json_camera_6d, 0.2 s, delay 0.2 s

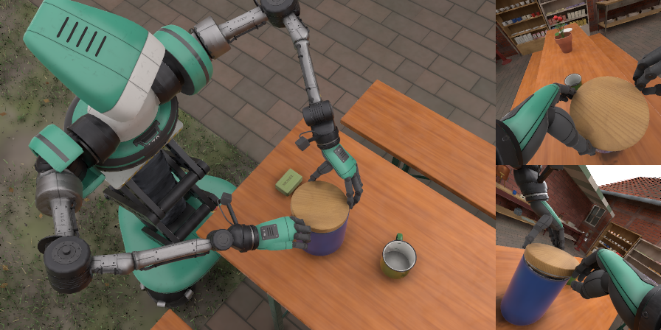R 128 167 1317, 58 23 78, 80 -36 -49, 4, tips 15 37 124, 21 56 125, 4 56 125, -12 57 122, -28 59 109. L 220 72 1383, -15 73 66, -81 -48 33, 96, tips 14 15 122, 22 -107 123, 4 -106 125, -12 -107 122, -28 -105 102. Camera 1446, -9 -48 -87
{"right": {"position": [0.128, 0.167, 1.317], "rotation": [-0.166, -0.907, 0.387, 0.796, -0.355, -0.490], "gripper": 0.004, "thumb": [0.015, 0.037, 0.124], "index": [0.021, 0.056, 0.125], "middle": [0.004, 0.056, 0.125], "ring": [-0.012, 0.057, 0.122], "little": [-0.028, 0.059, 0.109]}, "left": {"position": [0.220, 0.072, 1.383], "rotation": [-0.562, 0.488, -0.668, -0.813, -0.477, 0.335], "gripper": 0.096, "thumb": [0.014, 0.015, 0.122], "index": [0.022, -0.107, 0.123], "middle": [0.004, -0.106, 0.125], "ring": [-0.012, -0.107, 0.122], "little": [-0.028, -0.105, 0.102]}}

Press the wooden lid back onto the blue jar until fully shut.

{"right": {"position": [0.136, 0.157, 1.326], "rotation": [-0.176, -0.907, 0.384, 0.795, -0.361, -0.487], "gripper": 0.014, "thumb": [0.015, 0.037, 0.124], "index": [0.024, 0.077, 0.129], "middle": [0.004, 0.057, 0.125], "ring": [-0.012, 0.058, 0.122], "little": [-0.028, 0.059, 0.109]}, "left": {"position": [0.221, 0.069, 1.385], "rotation": [-0.573, 0.481, -0.664, -0.805, -0.485, 0.342], "gripper": 0.091, "thumb": [0.020, 0.008, 0.123], "index": [0.025, -0.091, 0.128], "middle": [0.004, -0.107, 0.125], "ring": [-0.012, -0.107, 0.122], "little": [-0.028, -0.104, 0.103]}}
